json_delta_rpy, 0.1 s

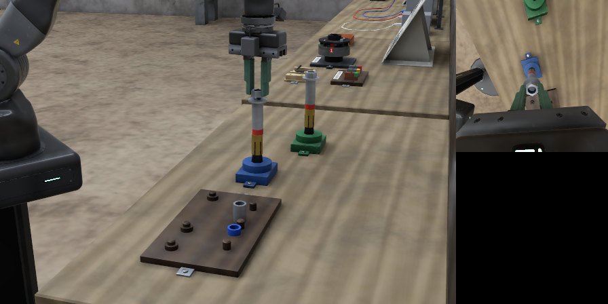R 382 444 197, 0 0 -100, 89 45 0, 23. Camera 1432 -344 538, -78 53 -34, 56 83 -1

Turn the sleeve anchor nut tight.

{"arm": {"position": {"x": -0.9, "y": -0.5, "z": -0.2}, "rotation": {"roll": -0.2, "pitch": -0.3, "yaw": -10.7}, "grip": 0.00}}
